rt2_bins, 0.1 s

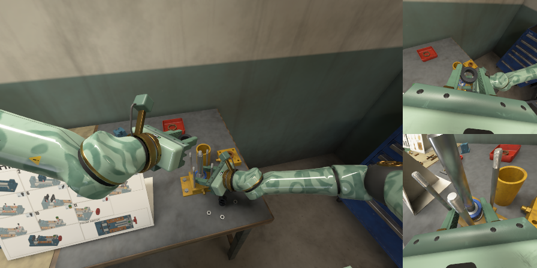R 479 -95 70, 62 62 -48, 71 -71 0, 47. L 426 -45 325, 62 -62 -48, -71 -70 0, 36. Base. Head -13 44. Camera 126 -18 621, 71 -16 -69, -22 -98 0

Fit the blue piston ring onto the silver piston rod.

0 128 128 128 128 128 128 168 128 128 128 128 128 128 255 128 128 128 128 128
